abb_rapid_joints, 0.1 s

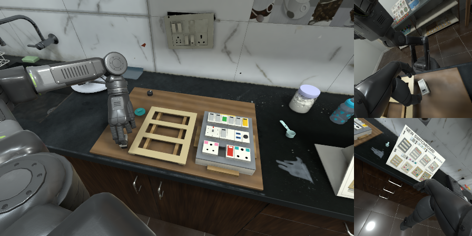R joints -33 69 70 120 91 -89 -1, 306 -464 226, 0 0 -100, 97 24 0, 96, tips 15 -12 123, 21 106 124, 4 106 125, -13 107 122, -28 104 102. L joints 85 91 -92 104 120 -100 -118, 244 436 83, 0 0 -100, 67 75 0, 56, tips 15 -11 124, 24 -82 125, 7 -83 125, -10 -40 66, -22 -39 59. Torso joints 306. Base. Head 38 44. Camera 68 50 539, 54 44 -72, 61 -79 -2
T_ROB_R: MoveAbsJ [-33.1,69.1,69.5,119.6,91.1,-89.4,-1.3], vmax, fine, tool0;
T_ROB_R: g_MoveTo 96.0;
T_ROB_R: Set_thumb [15.0,-12.1,123.1];
T_ROB_R: Set_index [21.1,105.7,124.2];
T_ROB_R: Set_middle [4.0,106.4,125.3];
T_ROB_R: Set_ring [-12.5,106.7,121.6];
T_ROB_R: Set_little [-28.2,104.4,102.2];
T_ROB_L: MoveAbsJ [85.3,91.4,-92.3,104.3,120.3,-99.7,-118.3], vmax, fine, tool0;
T_ROB_L: g_MoveTo 56.4;
T_ROB_L: Set_thumb [14.8,-11.1,124.2];
T_ROB_L: Set_index [23.9,-82.2,125.4];
T_ROB_L: Set_middle [6.6,-82.7,125.2];
T_ROB_L: Set_ring [-9.8,-40.5,66.2];
T_ROB_L: Set_little [-21.5,-39.1,59.5];
Set_torso [306.2];
Set_base [0.0,0.0,0.0];
Set_head [37.9,44.4];

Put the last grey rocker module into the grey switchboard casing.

T_ROB_R: Set_thumb [14.9,-12.0,123.1];
T_ROB_R: Set_index [21.1,105.6,124.3];
T_ROB_R: Set_middle [3.9,106.3,125.3];
T_ROB_R: Set_ring [-12.6,106.7,121.6];
T_ROB_R: Set_little [-28.2,104.3,102.2];
T_ROB_L: MoveAbsJ [83.9,91.4,-93.2,103.3,118.6,-99.5,-121.8], vmax, fine, tool0;
T_ROB_L: g_MoveTo 56.3;
T_ROB_L: Set_thumb [14.8,-11.2,124.2];
T_ROB_L: Set_index [23.9,-82.4,125.3];
T_ROB_L: Set_middle [6.6,-82.6,125.2];
T_ROB_L: Set_ring [-9.9,-40.5,66.3];
T_ROB_L: Set_little [-20.9,-38.7,59.5];
Set_base [-0.1,0.2,0.0];
